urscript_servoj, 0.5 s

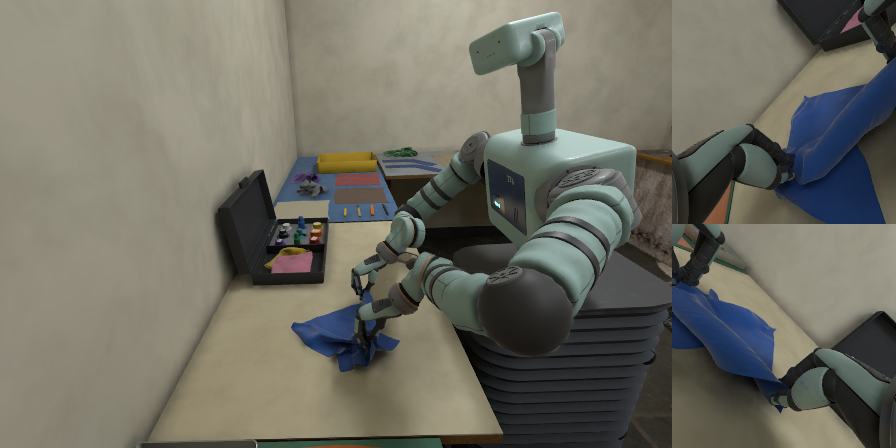R joints 48 26 -58 119 40 -112 109, 452 -6 28, 13 8 -99, 99 7 14, 0, tips 13 35 105, 19 41 105, 4 38 105. L joints 75 66 -92 134 43 -91 131, 451 178 39, 14 0 -99, -99 -1 -14, 0, tips 11 -37 104, 18 -42 105, 3 -42 107. Torso joints 186. Base. Camera 491 771 548, 2 -93 -38, -100 -1 -4
servoj([0.8312, 0.4506, -1.0092, 2.0706, 0.6929, -1.9584, 1.9003]) # right
rq_move(255) # right
set_thumb([0.013, 0.035, 0.105]) # right
set_index([0.019, 0.041, 0.105]) # right
set_middle([0.004, 0.038, 0.105]) # right
servoj([1.3118, 1.1594, -1.6012, 2.3448, 0.7486, -1.5798, 2.2933]) # left
rq_move(255) # left
set_thumb([0.011, -0.037, 0.104]) # left
set_index([0.018, -0.042, 0.105]) # left
set_middle([0.003, -0.042, 0.107]) # left
set_torso([0.186])
set_base([0.000, 0.000, 0.0000])

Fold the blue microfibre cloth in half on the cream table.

servoj([0.8271, 0.4491, -1.0118, 2.0717, 0.6911, -1.9612, 1.9017]) # right
set_thumb([0.015, 0.048, 0.100]) # right
set_index([0.017, 0.035, 0.102]) # right
set_middle([0.004, 0.040, 0.104]) # right
servoj([1.3112, 1.1648, -1.6031, 2.3492, 0.7484, -1.5677, 2.2819]) # left
set_thumb([0.019, -0.074, 0.078]) # left
set_index([0.015, -0.014, 0.088]) # left
set_middle([0.005, -0.023, 0.095]) # left
set_base([0.000, 0.000, -0.0001])
